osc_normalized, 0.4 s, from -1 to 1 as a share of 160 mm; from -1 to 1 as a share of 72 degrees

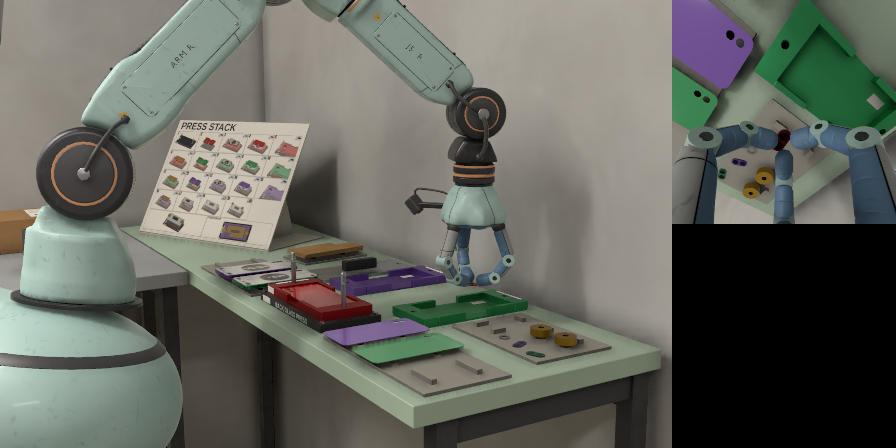R 377 -334 65, -1 1 -100, 97 -24 -1, 15, tips 0 -15 132, 14 8 132, -13 7 132. Base. Camera -693 -953 374, 76 62 -17, 63 -78 -2

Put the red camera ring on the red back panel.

[-0.058, 0.250, 0.149, 0.010, 0.005, 0.342, 1.00, 0.000, 0.000, 0.000, 0.000, 0.000, 0.000, 0.000, 0.000, 0.000, 0.000, 0.000, 0.000]
